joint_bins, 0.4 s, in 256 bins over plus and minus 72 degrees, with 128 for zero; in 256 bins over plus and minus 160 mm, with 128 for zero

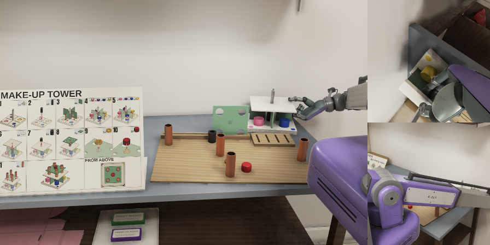R joints 24 69 280 73 -88 64, 789 -85 90, 28 89 35, 19 30 -93, 15, tips 15 32 122, 24 62 123, 6 63 122, -8 31 78, -18 32 70. Torso joints 695. Base. Camera -376 524 538, 91 -13 -39, -14 -99 -1

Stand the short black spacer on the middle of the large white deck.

133 129 131 126 124 127 42 128 128 128 128 128 128 128 128 128 128 128 128 128 128 128 128 128 128 128
